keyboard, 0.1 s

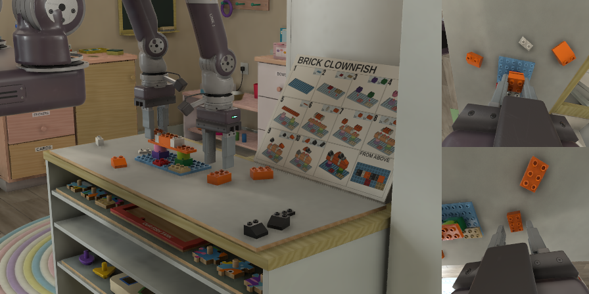R -8 412 1462, 0 100 0, 73 0 -69, 46. L -168 393 1660, 0 100 0, 76 0 65, 31. Base. Camera 472, 0 25 97, 100 1 0

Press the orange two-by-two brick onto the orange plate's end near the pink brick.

L> f3 s1 x31
